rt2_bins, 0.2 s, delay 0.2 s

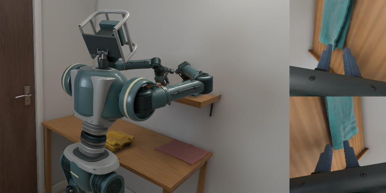R 674 -112 451, 71 5 -70, 70 2 71, 25. L 668 88 450, 72 4 -70, -70 -3 -72, 24. Base. Camera -679 -835 754, 75 62 -24, 65 -76 8

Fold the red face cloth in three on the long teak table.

0 118 128 133 128 128 128 191 118 128 133 128 128 127 192 128 128 128
